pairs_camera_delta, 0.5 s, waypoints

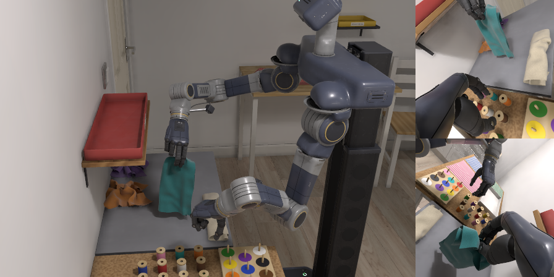R -97 77 1443, -17 92 36, 9 38 -92, 0, tips 17 43 122, 23 59 125, 7 55 124, -10 43 56, -22 42 51. L 2 268 1261, -8 86 50, 76 37 -53, 44, tips 15 -17 124, 24 -77 125, 7 -77 125, -10 -40 66, -21 -39 59. Base. Camera 942, 0 -90 -44

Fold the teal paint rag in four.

R: position x=-1 y=-2 z=+12 thumb thumb_x=+0 thumb_y=+14 thumb_z=-6 index index_x=-1 index_y=-10 index_z=-3 middle middle_x=-1 middle_y=-8 middle_z=-4 ring ring_x=+0 ring_y=+0 ring_z=+0 little little_x=+1 little_y=+0 little_z=+0 | L: position x=+0 y=+0 z=+0 grip=+1 thumb thumb_x=+0 thumb_y=+1 thumb_z=+0 index index_x=+0 index_y=+1 index_z=+0 middle middle_x=+0 middle_y=+1 middle_z=+0 ring ring_x=+0 ring_y=+0 ring_z=+0 little little_x=+0 little_y=+0 little_z=+0 | base forward=+0 left=+0 turn_left=+0.0
